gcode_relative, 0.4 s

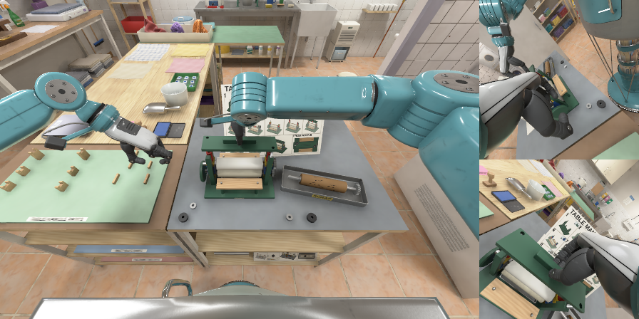R 504 0 232, 1 0 -100, 100 2 1, 10, tips 15 33 124, 20 58 125, 4 58 126. L 414 231 222, 0 0 -100, 1 100 0, 23, tips 16 -21 107, 17 -73 108, 6 -43 74. Base. Head 0 50. Camera 116 0 595, 64 0 -77, 0 -100 0

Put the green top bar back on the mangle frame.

T1 G91 G1 X0.2 Y-0.7 Z-9.3 A0.0 B0.0 C0.0 S0.0
T2 G91 G1 X0.0 Y0.0 Z0.0 A0.0 B0.0 C0.0 S23.0
